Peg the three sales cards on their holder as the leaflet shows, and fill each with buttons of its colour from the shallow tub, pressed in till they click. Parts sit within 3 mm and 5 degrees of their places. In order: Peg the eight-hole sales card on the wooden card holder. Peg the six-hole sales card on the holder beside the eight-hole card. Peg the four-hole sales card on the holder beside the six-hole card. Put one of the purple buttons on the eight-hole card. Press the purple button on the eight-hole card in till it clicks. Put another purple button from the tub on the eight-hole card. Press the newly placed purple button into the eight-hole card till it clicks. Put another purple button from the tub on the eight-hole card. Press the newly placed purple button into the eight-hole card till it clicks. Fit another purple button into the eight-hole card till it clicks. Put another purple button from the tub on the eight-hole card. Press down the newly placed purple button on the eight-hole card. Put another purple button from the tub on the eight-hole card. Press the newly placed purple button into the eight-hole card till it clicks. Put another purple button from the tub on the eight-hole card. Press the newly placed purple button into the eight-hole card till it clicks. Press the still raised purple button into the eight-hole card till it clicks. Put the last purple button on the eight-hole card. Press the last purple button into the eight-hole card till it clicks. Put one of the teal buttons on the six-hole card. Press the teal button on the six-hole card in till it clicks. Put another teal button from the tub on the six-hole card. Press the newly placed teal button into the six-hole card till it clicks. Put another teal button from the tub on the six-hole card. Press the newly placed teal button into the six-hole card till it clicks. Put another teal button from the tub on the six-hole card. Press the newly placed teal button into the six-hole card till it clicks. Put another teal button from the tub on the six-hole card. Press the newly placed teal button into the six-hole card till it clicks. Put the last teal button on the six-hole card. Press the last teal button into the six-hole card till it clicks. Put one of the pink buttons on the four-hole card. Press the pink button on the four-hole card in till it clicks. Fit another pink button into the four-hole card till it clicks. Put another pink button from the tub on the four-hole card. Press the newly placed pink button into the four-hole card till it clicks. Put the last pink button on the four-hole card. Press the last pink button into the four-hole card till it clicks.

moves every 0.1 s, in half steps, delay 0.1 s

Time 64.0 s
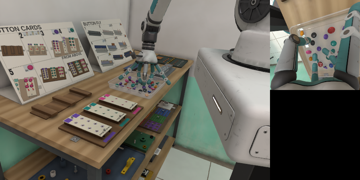C524 R518585469497597476512524596048t500468647i610465632m519526646r481526646l389464631e541449419

R499516496t500502500i503499497m499500500r501500500l498499498
R500508500t500501500m500501500r500501500
R502504501t500503499i501499499m499499500r501499500l501500500
R503500503t500501500i503499497m500500501r500500501l499500499
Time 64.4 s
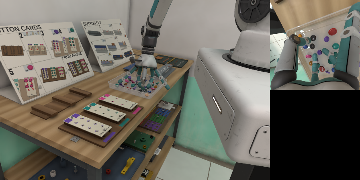C524 R518589468497597476515524596047t500469647i610465632m519526646r481526646l388464630e541451420

R503500505t500504500m498497500r502497500
R503500505t500507500m496494500r504494500
R501500503t500510500m494492500r506492500
Rt500507500m493491500r507491500
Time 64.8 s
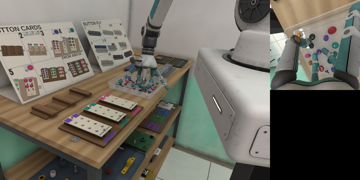C524 R518590470497597476514524596038t500474646i610464632m516523647r484522646l389464631e541452421

Rt500501499i501499498m499499499r501499499l499499499
Ri500499500l501500501
Ri499500501l502500501
Rt500501500m498499499r502500499l502501502
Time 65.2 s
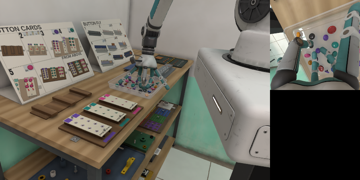C524 R518590470497597476514524596031t500478646i609464633m515519646r485519646l389464631e541452421

Rt500502500i499501501l502501502
Rl504501503
Rr502499500l502501501
hold
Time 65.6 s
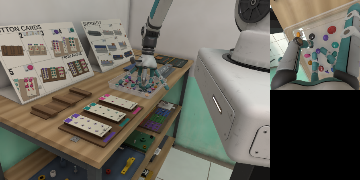C524 R518590470497597476514524596030t500479645i608465634m515519646r485519646l393465635e541452421

Rl502501501
Rl503501502
hold
hold
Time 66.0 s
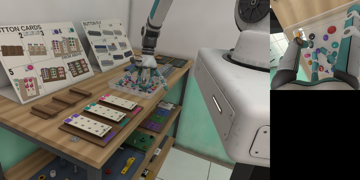C524 R518590470497597476514524596030t500479645i608465634m515519646r485519646l396466636e541452421

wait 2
R503494499
R503490499
R501482498
R501472498
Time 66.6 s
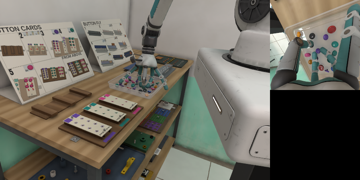C524 R518588470497597476514524596030t500479645i608465634m515519646r485519646l397467636e541451421

R501472498
hold
hold
R501498498
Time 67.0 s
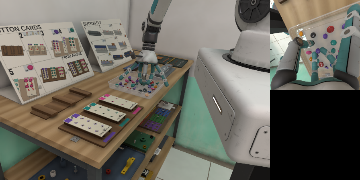C524 R518584470497597476514524596030t500479645i608465634m515519646r485519646l397467636e542449419

hold
hold
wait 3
R498478487500498500500
R492458472499494502500
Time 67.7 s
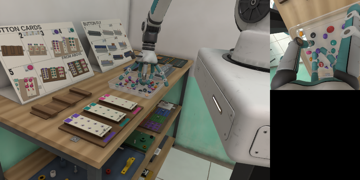C524 R518584470497597476514524596030t500479645i608465634m515519646r485519646l397467636e542449419

R482456450496482501500
R476468430492470500500
R471480418490464499500
R469488413489464501500
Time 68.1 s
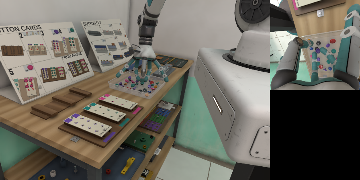C524 R514576458501596472499528596030t500479645i608465634m515519646r485519646l397467636e540441413

R467494410490464499500
R468496408488464498500
R466496408489464496500
R466498408490464497500
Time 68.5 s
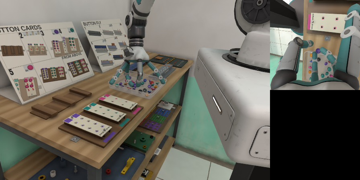C524 R506575436512593466471536589030t500479645i608465634m515519646r485519646l397467636e531436404

R464498407490464497500
R464496407489464496500
R464496407489462495500
R464498407491462495500
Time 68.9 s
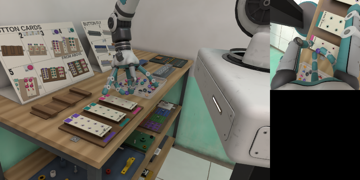C524 R500575419523591464452542577030t500479645i608465634m515519646r485519646l397467636e524434398

R462498408491464495500
R463498409492466493500
R463498409492464493500
R463498409494464494500
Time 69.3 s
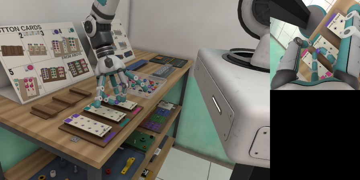C524 R492575400537587467436549559030t500479645i608465634m515519646r485519646l397467636e514434388

R465502412494464492500
R467506417494464492500
R470512428494470494500
R476516442495478494500
